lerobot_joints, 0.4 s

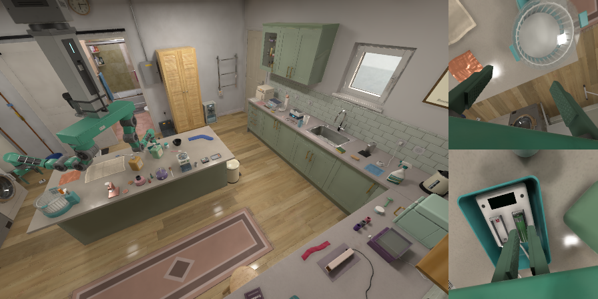R joints 74 -30 32 86 146 107 22, 93 -561 911, 0 0 -100, -77 64 0, 15. L joints 14 42 34 33 127 139 113, 623 395 1216, 0 0 -100, 0 100 0, 104. Torso joints 520. Base. Camera -1308 943 2287, 22 -75 -63, -97 -25 -4
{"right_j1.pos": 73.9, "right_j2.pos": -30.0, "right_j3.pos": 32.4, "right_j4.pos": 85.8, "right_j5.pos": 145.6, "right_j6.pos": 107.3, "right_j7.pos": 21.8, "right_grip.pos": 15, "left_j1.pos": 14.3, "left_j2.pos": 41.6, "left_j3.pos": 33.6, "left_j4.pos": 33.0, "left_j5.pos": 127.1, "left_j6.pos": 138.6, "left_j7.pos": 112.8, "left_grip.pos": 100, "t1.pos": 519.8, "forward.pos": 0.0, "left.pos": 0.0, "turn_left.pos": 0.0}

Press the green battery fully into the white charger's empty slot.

{"right_j1.pos": 73.8, "right_j2.pos": -29.9, "right_j3.pos": 32.4, "right_j4.pos": 85.7, "right_j5.pos": 145.7, "right_j6.pos": 107.2, "right_j7.pos": 21.9, "right_grip.pos": 0, "left_j1.pos": 14.3, "left_j2.pos": 41.6, "left_j3.pos": 33.6, "left_j4.pos": 33.0, "left_j5.pos": 127.1, "left_j6.pos": 138.6, "left_j7.pos": 112.8, "left_grip.pos": 100, "t1.pos": 519.8, "forward.pos": -0.1, "left.pos": -0.1, "turn_left.pos": 0.0}
